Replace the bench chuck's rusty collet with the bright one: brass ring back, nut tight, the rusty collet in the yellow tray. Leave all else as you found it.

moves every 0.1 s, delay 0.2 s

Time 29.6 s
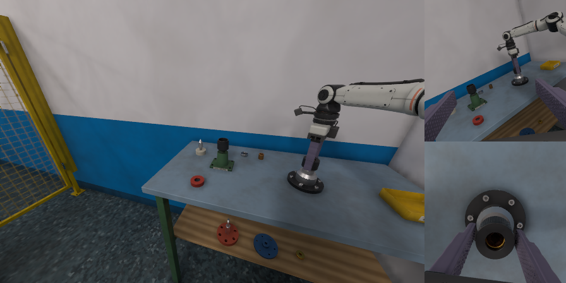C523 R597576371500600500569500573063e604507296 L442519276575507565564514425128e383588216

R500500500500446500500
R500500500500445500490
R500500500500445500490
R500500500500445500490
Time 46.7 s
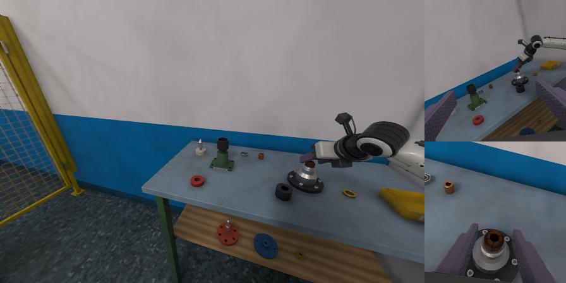C523 R597571372509565575599500488055e632554265 L442519276575507565564514425128e383587216

R500501500
hold
R500500500500500500460
R500500500500500500460
R500500500500500500460
hold
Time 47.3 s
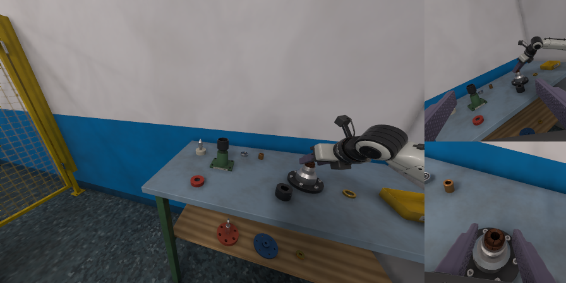C523 R597572373509565575599500488055e632555265 L442519276575507565564514425128e383587216

R500500500500500500460
R500500500500500500468
R500498500
R500489500
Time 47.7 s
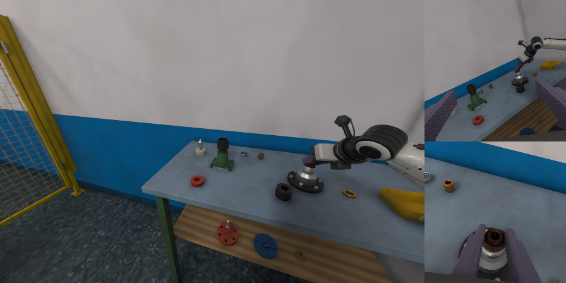C523 R597572373509565575599500488032e632555265 L442519276575507565564514425128e383587216

R500479500
R501476500
R504479499500501500500
R512485494500503500500
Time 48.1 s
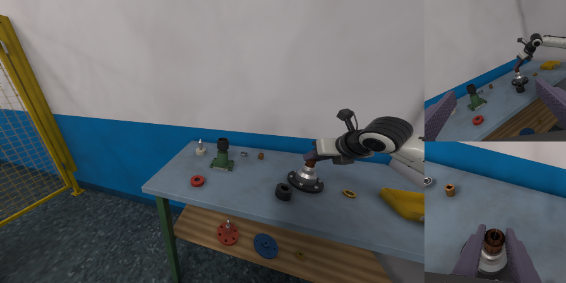C523 R597566372509565575599500488032e632553266 L442519276575507565564514425128e383587216

R523491489500505500500
R535499483500508500500e501519486
R544503479499510500500
R548506477499511500500
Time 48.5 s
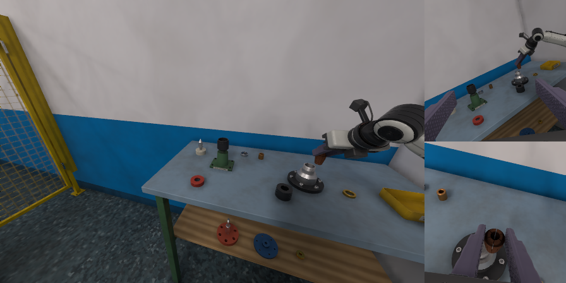C523 R605561369513565575599500483032e632554266 L442519276575507565564514425128e383587216

R549507477499512500500
R549509477500512500500
R549510477500512500500
R548511477500511499500
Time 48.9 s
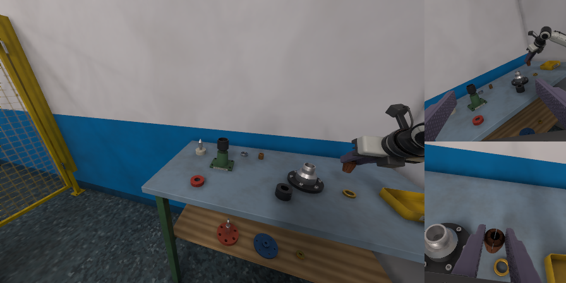C523 R625564359524566571594501467032e631565258 L442519276575507565564514424128e383587216

R547510477500511499500
R548511476500511500500
R548511477500511500500
R545510478501511499500
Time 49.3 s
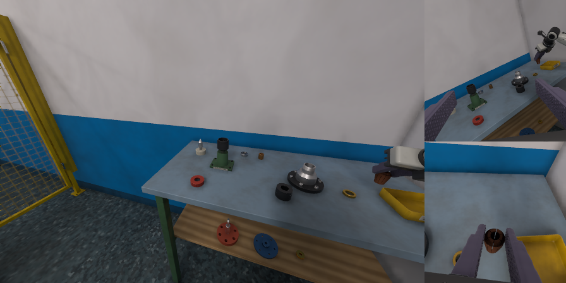C523 R647569349536566566588501452032e629574250 L442519276575507565564514425128e383587216

R540508480501510499500
R531506484500508499500
R520504490500505499500
R510502495
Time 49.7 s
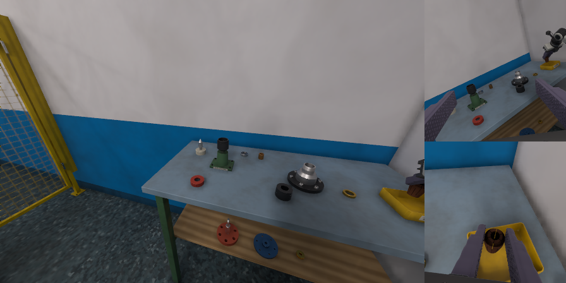C523 R665573340546565560579501439032e627579245 L442519276575507565564514425128e383587216

hold
hold
hold
hold
R499508500
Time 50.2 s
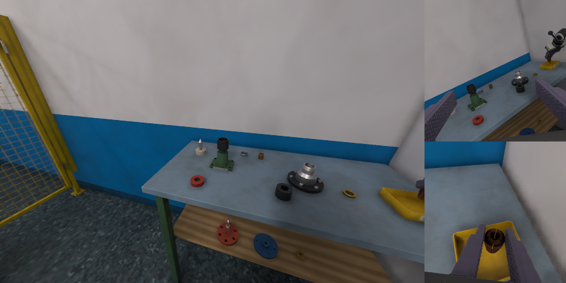C523 R669574338548565559577500437032e626580243 L442519276575507565564514425128e383587216

R499517500
R500521500
R500519500
R499515500
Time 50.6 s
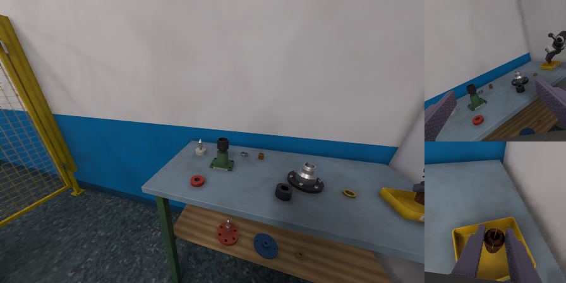C523 R669579338548565559577500437032e625582242 L442519276575507565564514425128e383587216

R500510500500500500518
R500505500
hold
hold
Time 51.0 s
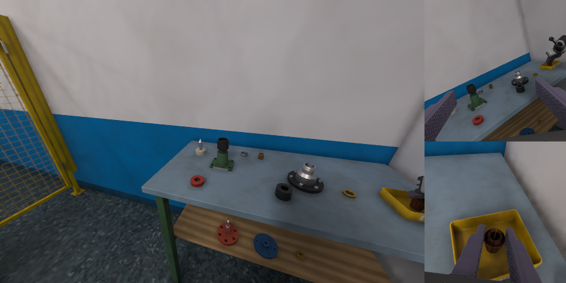C523 R669585338548565559577500437032e623585239 L442519276575507565564514425128e383587216

hold
hold
R501491499500502500500
R501483496500505501500
R504483488499510501500
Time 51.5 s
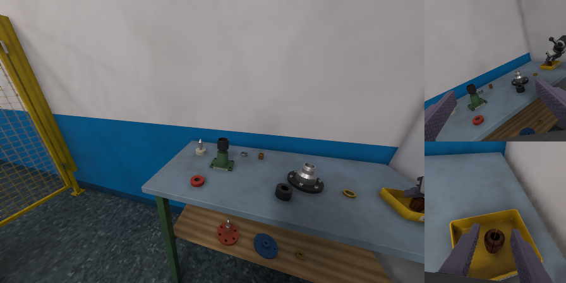C523 R669585338548565559577500437050e623585239 L442519276575507565564514425128e383587216

R507487479498515502500
R509492473498517502500
R509496471499518501503
R510499470499519501500
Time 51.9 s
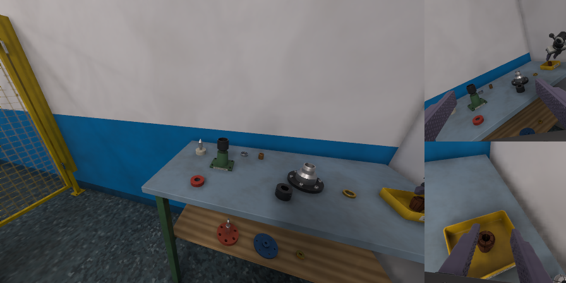C523 R671578333555567551567501426050e626582242 L442519276575507565564514425128e383587216

R510499469499519500500
R509499469499519500500
R509501470500519499504
R508501472500518498500
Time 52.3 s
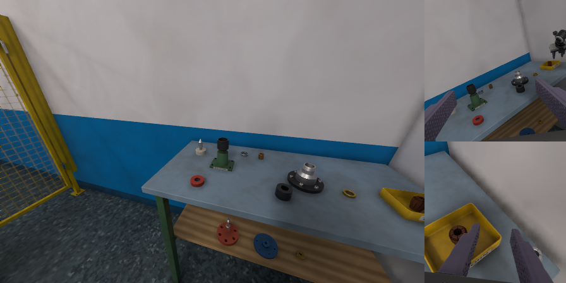C523 R675577320566568533545500411050e626581241 L442519276575507565564514425128e383587216

R507501473500516498500
R506500479500513499500
R504500486500509499500
R502500493
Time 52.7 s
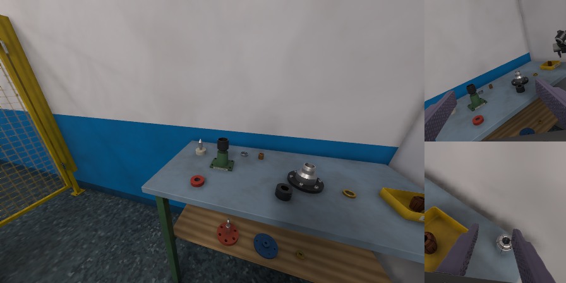C523 R679577307573566515519500402054e626581240 L442519276575507565564514425128e383587216

hold
hold
hold
R504507501
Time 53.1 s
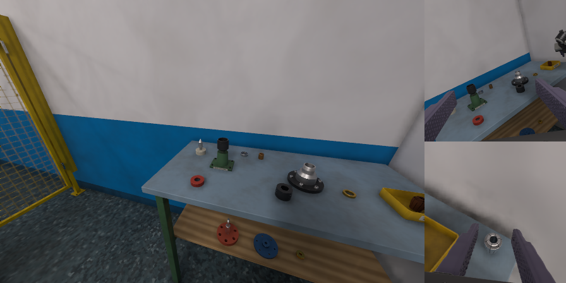C523 R680577303575566509511500401054e626581239 L442519276575507565564514425128e383587216

R508513501
R507517500
R504517500
R502513500
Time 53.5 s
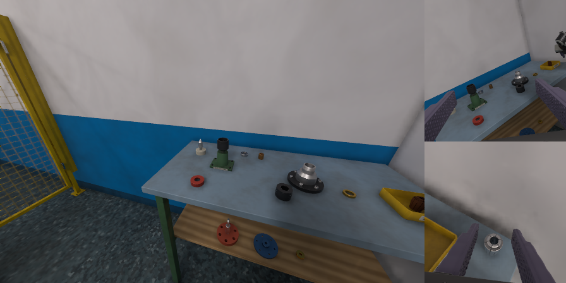C523 R682581303575566509512500401054e625582238 L442519276575507565564514425128e383587216

R500510500
hold
hold
hold
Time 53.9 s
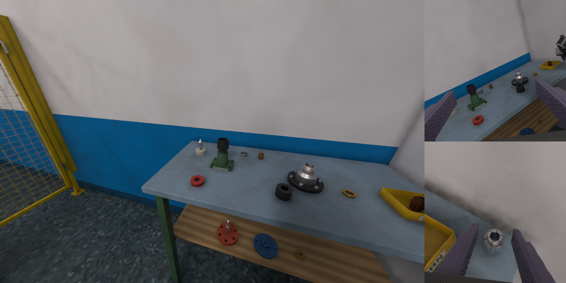C523 R682587303575566509511500401054e624584236 L442519276575507565564514425128e383587216

R500500500500500500460
R500500500500500500460
R500500500500500500460
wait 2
R500500500500500500465
hold
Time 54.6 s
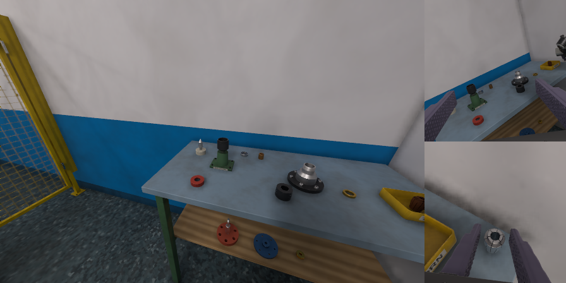C523 R682586303575566509512500401035e623584236 L442519276575507565564514425128e383587216

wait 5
R500490501500498501500
R498479502499495502500
R493468507498491503500
R486464512497487504500
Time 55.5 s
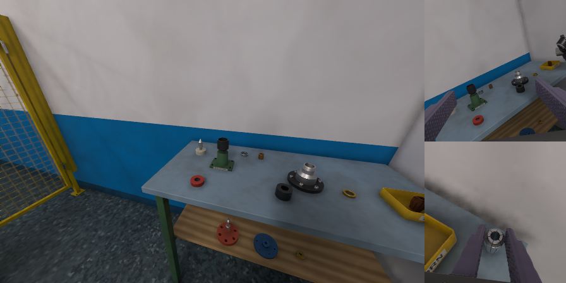C523 R682586303575566509512500401032e624584236 L442519276575507565564514425128e383587216

R479466518498484504500
R473472523498483504500e512476510
R469478527498483504500e513471505
R466483529498483504500e511472504
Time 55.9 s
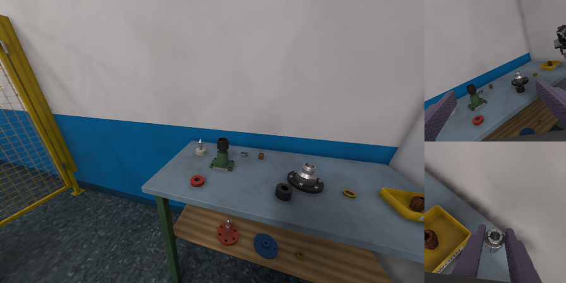C523 R678573307569570519528498404032e628577243 L442519276575507565564514425128e383587216

R465488529499483503500e507479507
R464491530499482503500e505486509
R463493531500482503500
R463495530500482502500
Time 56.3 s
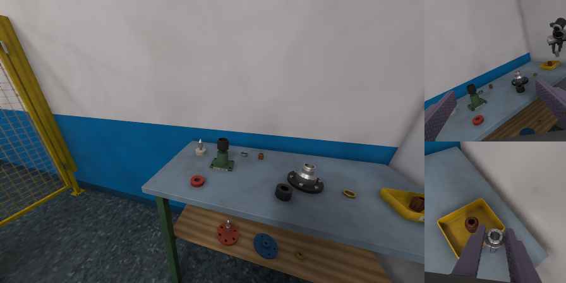C523 R662563321556575535554498416032e633566245 L442519276575507565564514425128e383587216

R463497530501482501500
R463498531501482502500
R462499531502482501500
R463499530502483501500
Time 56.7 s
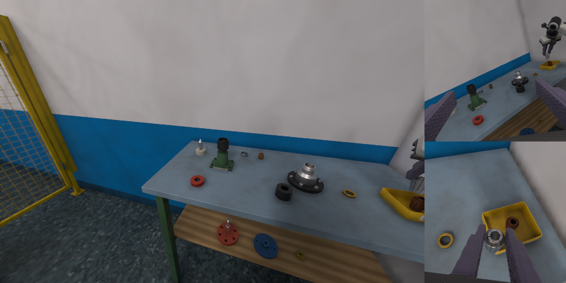C523 R646561334543576548575499434032e633562251 L442519276575507565564514425128e383587216

R463499529503483500500
R462499530503482500500
R462499530504482500500
R463499530504482499500
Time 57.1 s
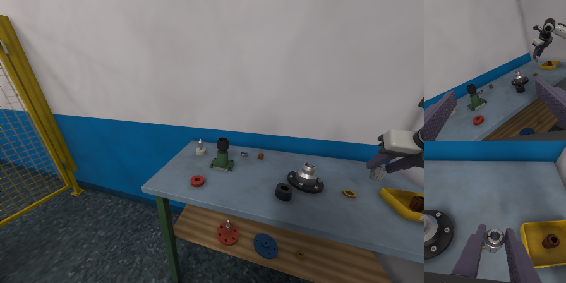C523 R629561347528576559590501456032e634559255 L442519276575507565564514425128e383587216

R463499530505483499500
R463499529506483499500
R464500527506484499500
R468500525505486499500
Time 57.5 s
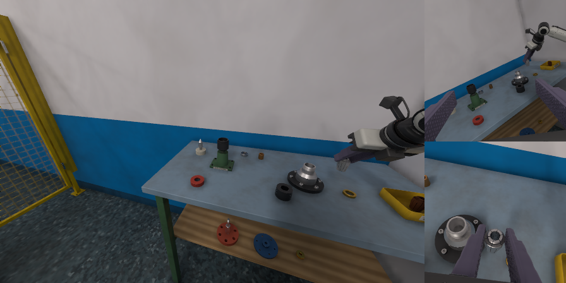C523 R613561361512572568598502481032e633555260 L442519276575507565564514425128e383587216

R476501519504489499500
R485502513504492499500
R493501506
hold
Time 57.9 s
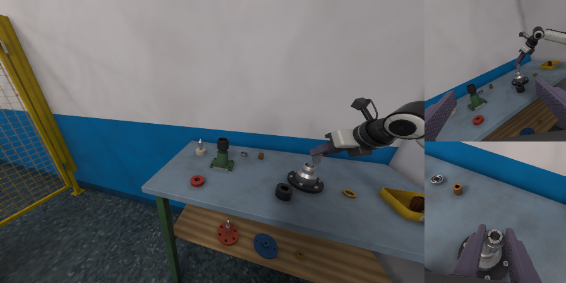C523 R599561371498567574600501502032e633551263 L442519276575507565564514425128e383587216

hold
hold
hold
R500506500
R499512500
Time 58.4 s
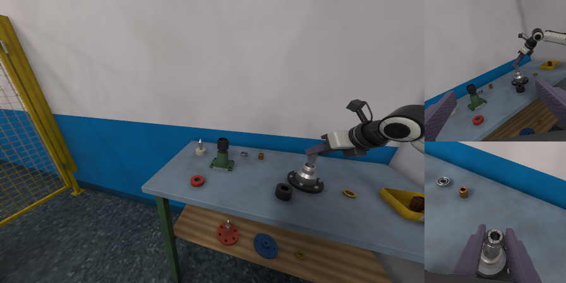C523 R597562373495565575600500506032e633551263 L442519276575507565564514425128e383587216

R499515500
R500514500
R500514499
R500511499
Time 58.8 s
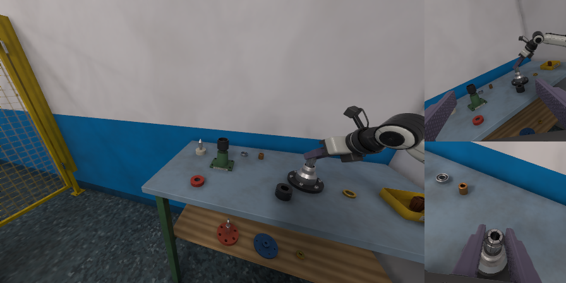C523 R597567373496565575600500506032e633553262 L442519276575507565564514425128e383587216

R500509500
R500508500500500500522
R500504500
hold
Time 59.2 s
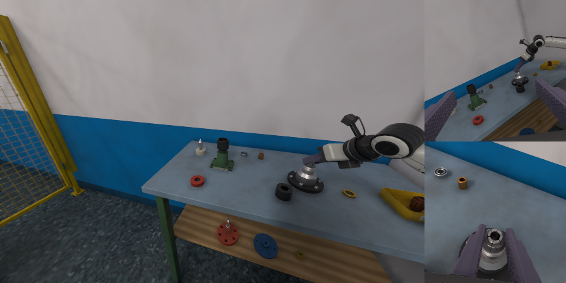C523 R597572373496566575600500506032e633555261 L442519276575507565564514425128e383587216

hold
hold
hold
hold
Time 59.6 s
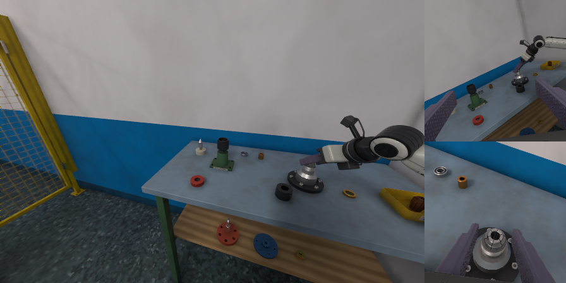C523 R597572373496565576600500506054e633555260 L442519276575507565564514425128e383587216

hold
R501491500500501500500
R502481499499503500500
R508477495499507500500
R516479490498511500500
R526484484498515500500
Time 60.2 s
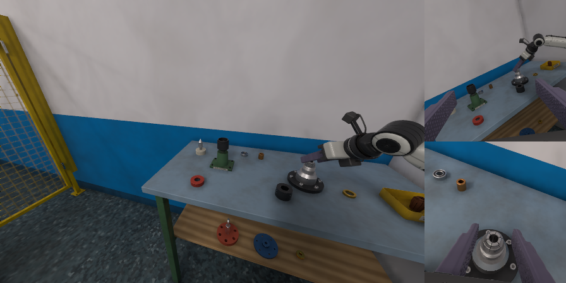C523 R597568373497566575600500503054e633554262 L442519276575507565564514425128e383587216

R532491480498516500503e501502494
R535498478498517500500
R536503478498517500500
R533511479499517500500
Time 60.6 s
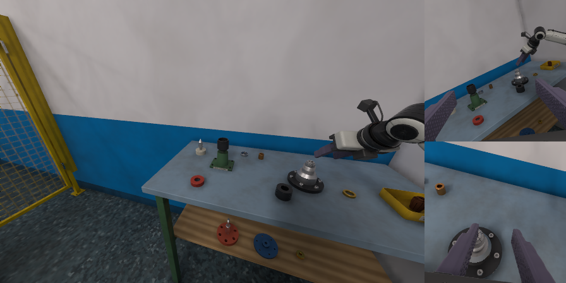C523 R606562367510567573599500486054e633554262 L442519276575507565564514425128e383587216

R530520481500518499500
R523529485501518499500
R517534489501517499500
R512534493501516499500
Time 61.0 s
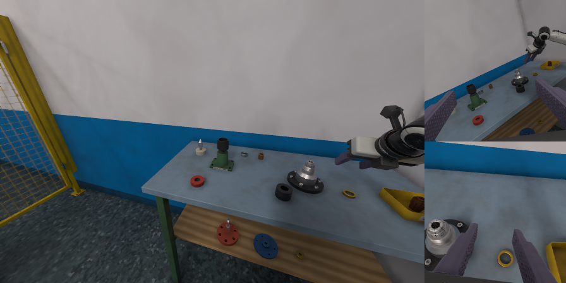C523 R622566357530568566591500458057e633559256 L442519276575507565564514425128e383588216

R507532496501514499500
R504524497501510499500
R502516498501507499500e501493503
R500508499
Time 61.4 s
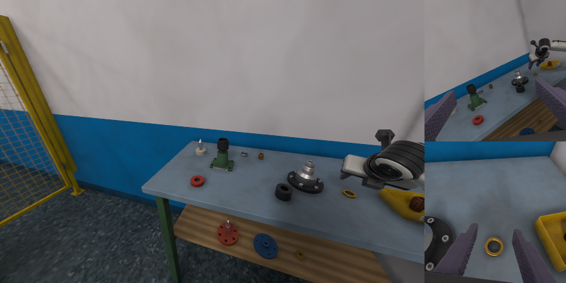C523 R628581353546567558578500438057e633561254 L442519276575507565564514425128e383587216

hold
R500500500
hold
hold
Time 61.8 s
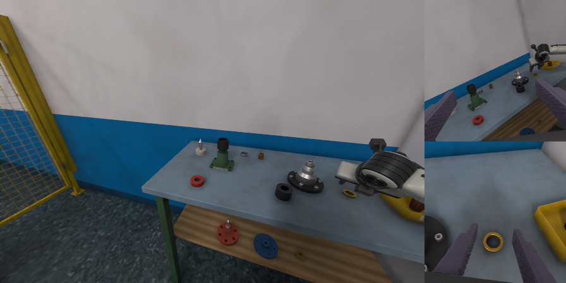C523 R628585353551566556574500433057e634559254 L442519276575507565564514425128e383587216

hold
R503511503
R506521506
R505521505
R501516502
